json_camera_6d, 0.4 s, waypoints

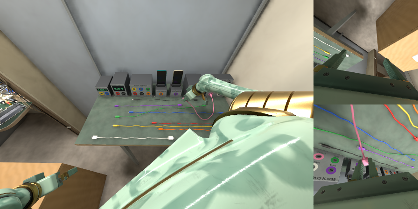R 197 -39 717, -28 34 90, -74 52 -43, 16. L -398 299 420, -19 29 94, -88 38 -29, 110. Base. Head -40 51. Camera 659, 0 -63 -78
{"right": {"position": [0.197, -0.039, 0.717], "rotation": [0.612, 0.784, -0.102, -0.738, 0.520, -0.430], "gripper": 0.016}, "left": {"position": [-0.398, 0.299, 0.420], "rotation": [0.440, 0.879, -0.181, -0.878, 0.379, -0.293], "gripper": 0.110}, "base": [0.000, 0.000, 0.000], "head": [-0.691, 0.894]}

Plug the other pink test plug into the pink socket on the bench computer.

{"right": {"position": [0.292, -0.072, 0.746], "rotation": [0.255, 0.940, -0.227, -0.960, 0.218, -0.177], "gripper": 0.000}, "left": {"position": [-0.398, 0.300, 0.420], "rotation": [0.441, 0.879, -0.181, -0.878, 0.379, -0.293], "gripper": 0.110}, "base": [0.000, 0.000, 0.000], "head": [-0.690, 0.894]}
